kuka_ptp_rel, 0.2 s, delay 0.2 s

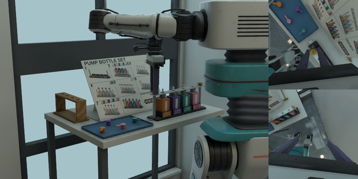R joints 150 47 -111 115 -45 98 -117, 315 -199 421, 0 0 -100, 0 -100 0, 128. L joints 100 71 -110 130 -94 80 153, 339 286 136, 0 0 -100, 100 8 0, 35. Torso joints 390. Base. Camera -1168 563 465, 97 -12 -21, -12 -99 0

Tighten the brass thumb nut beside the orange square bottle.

L: PTP_REL {A1 -0.02, A2 0.06, A3 -0.03, A4 0.06, A5 -0.11, A6 -0.04, A7 0.25}
L: GRIP(0.0)
